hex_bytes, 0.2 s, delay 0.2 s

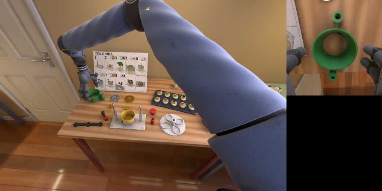R -372 549 651, 0 100 0, -18 0 -98, 123, tips 0 -74 177, 15 73 178, -15 72 178. Base. Camera 620, 0 67 74, 100 0 0

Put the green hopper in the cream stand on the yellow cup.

80480B848800800800300800800800800800800800800800800800800
